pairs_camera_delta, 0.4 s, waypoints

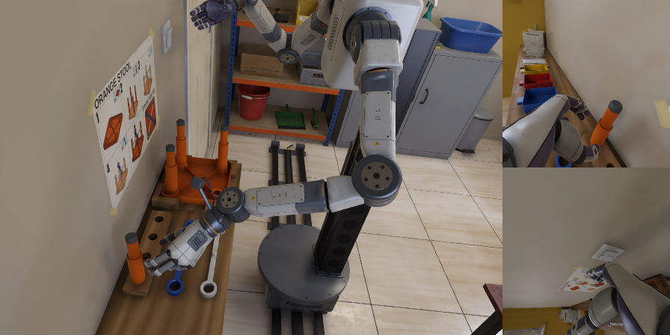R -126 -493 1072, -1 51 -86, -94 28 18, 96, tips 15 -12 123, 21 106 124, 4 106 125, -13 107 122, -28 104 102. L -226 206 832, -78 35 52, 26 -58 77, 54, tips 16 -12 124, 24 -81 125, 6 -81 125, -10 -40 66, -22 -39 59. Base. Camera 839, 10 -78 -62

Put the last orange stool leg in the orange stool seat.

R: position x=+0 y=+0 z=+0 | L: position x=-19 y=+14 z=+2 rotation rx=+0.9 ry=-1.7 rz=-0.2 grip=+1 thumb thumb_x=+0 thumb_y=+0 thumb_z=+0 index index_x=+0 index_y=+0 index_z=+0 middle middle_x=+1 middle_y=-1 middle_z=+0 ring ring_x=+0 ring_y=+0 ring_z=+0 little little_x=+1 little_y=+0 little_z=-1 | base forward=+0 left=+0 turn_left=+0.0
